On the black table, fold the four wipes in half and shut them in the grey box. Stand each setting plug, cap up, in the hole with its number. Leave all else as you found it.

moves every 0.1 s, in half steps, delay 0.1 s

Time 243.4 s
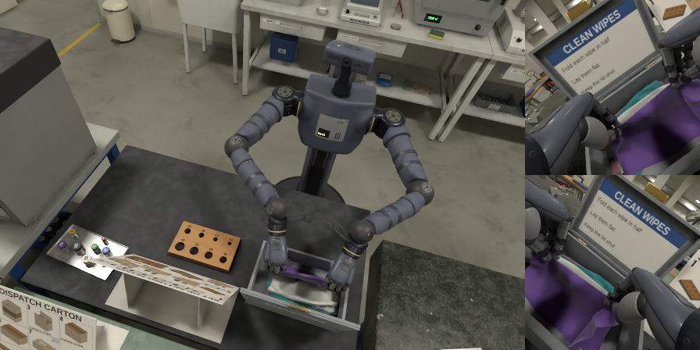C550 R534774372511598482493483402000t513544621i521545624m502549625r489544619l472549609e491732476 L572774361479597490540518590000t516465624i521452625m503453625r487453621l472451609e659737433

R497504489500484504500 L498506487499506497500
R498504487498484503500 L497506489500506500500
R498506487498484503500 L497506489500506500500
R499506490501484503500 L499506490498506499500
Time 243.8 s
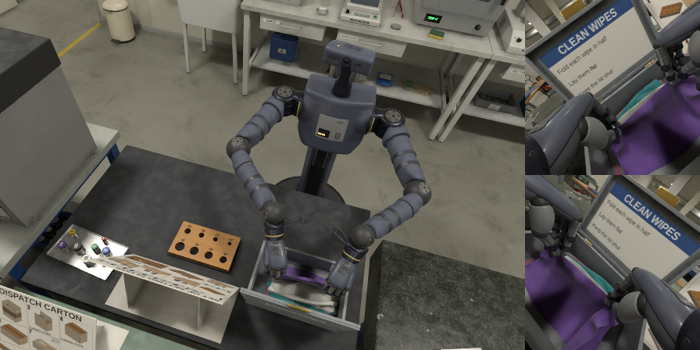C550 R533775370510598483505482402000t513544620i521545624m502549625r489544619l472549609e492733475 L571776358480598491545517588000t516465624i521452625m503453625r487453621l472451609e656737432

R499504490501488503500 L499504490498506499500
R499504495499492502500 L500504493
L499502497500502500500
R498500499500498500500
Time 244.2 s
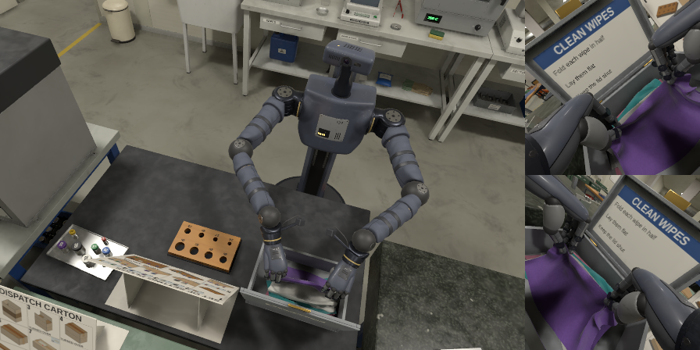C550 R533777368510598484515483403000t513544620i521545624m502549625r489544619l472549609e494734474 L571777356480598491548517586000t516465624i521452625m503453625r487453621l472451609e654738432

hold
hold
R500504496497500501500 L499504495
R496510491 L497510489497500501500
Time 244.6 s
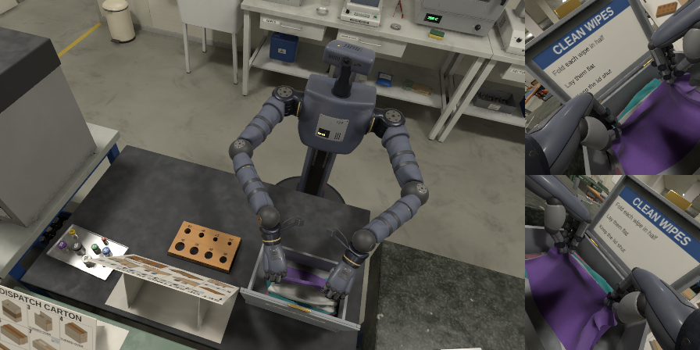C550 R533777367510598484516483403000t513544620i521545624m502549625r489544619l472549609e495734473 L571777356480598491549518586000t516465624i521452625m503453625r487453621l472451609e654738432

R494514487496500500500 L495514488496500502500e495504501
R495514485 L495514485495500504500e495504501
R495516485494502499500 L496514484494498503500
R493516484494502499500 L496516484
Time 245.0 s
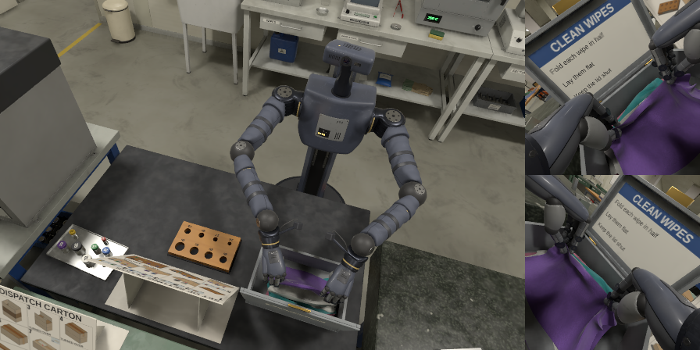C550 R532779365510598481516480403000t513544620i521545624m502549625r489544619l472549609e496736473 L570779353479597489548520585000t516465624i521452625m503453625r487453621l472451609e652739432

R495514485496500500500 L495514485496500502500
R495510488496500500500 L495512488496500502500
R497506494
hold
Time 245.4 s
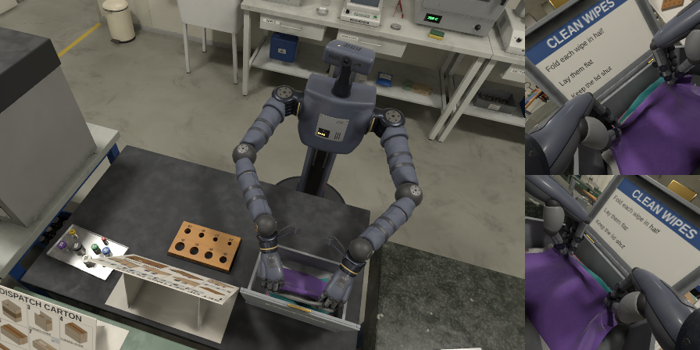C550 R531783361511597478515476404000t513544620i521545624m502549625r489544619l472549609e498738472 L569783350478596486547524585000t516465624i521452625m503453625r487453621l472451609e650741432

hold
hold
R501498503t507530483 L501498503t505458477i496525486
R501496505t505521490i498489494m502493496r499505501l499504500 L501496505t503468485i498516492m501506496r500495501l499496500
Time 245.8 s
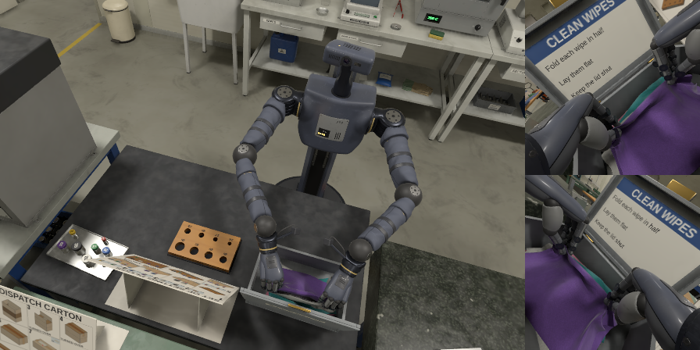C550 R531783361511597477515476404000t513544620i521545624m502549625r489544619l472549609e498739472 L569783350478596485547524585000t516465624i521451625m503453625r487453621l472451609e650741432

Rt503500500i500506500m501506499r499515502l499511501 Lt500490497i500496500m501491500r499485501l499489501
Rt502484504i500514501m501514500r499520502l500516500 Lt499506500i499490499m500484500r499483500l499483501
Rt502480504i500517501m501514500r500513501l500513500 Lt498510501i500482501m501485500r501489499l501485500
Rt502482503i500514501m502512500r500510501l501506499 Lt498514501i500483499m501488500r501492499l501492499
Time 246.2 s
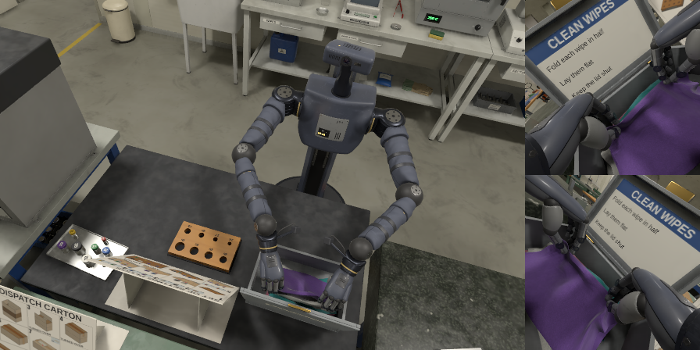C550 R531782362511597477515476404004t515538623i521555625m503559625r488560621l472562610e498738472 L569782350478596485547524585006t516464623i521445625m504441625r487439622l471437610e651741432

Rt500493501m501505500l501505499 Lt499507501i500491500l501496499
Rt500499500 Lt500501500i500499500m500498500
Rr500501500
Rt500501500
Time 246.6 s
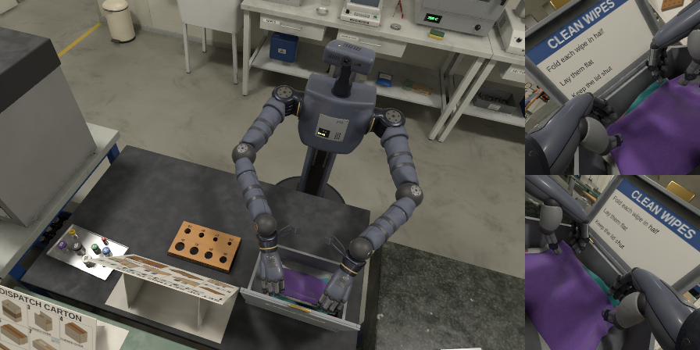C550 R531782362511597477515476404025t515527624i522566626m504567625r488567622l473569609e498738472 L569782350478596485547524585026t515474624i521432625m504433625r488433621l472431609e651741432

Li500501500
R502498501 L500498500
R501482503 L501482503
R501462505r500501500 L501462505
R502446508 L504448509
